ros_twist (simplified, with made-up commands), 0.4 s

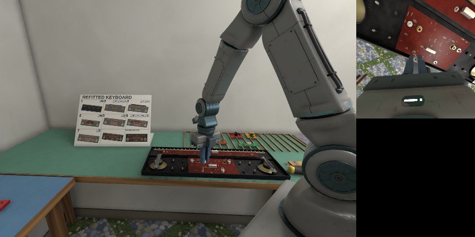R 439 -31 68, 0 -1 -100, -24 -97 1, 11. Base. Camera 45 465 445, 71 -63 -30, -66 -75 1

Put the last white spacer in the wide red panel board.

twist: {linear: {x: 0.003, y: 0.012, z: -0.026}, angular: {x: 0.00, y: 0.00, z: 0.00}}
gripper: {position: 0.000}
cmd_vel: {linear: {x: 0.000, y: 0.000}, angular: {z: 0.000}}
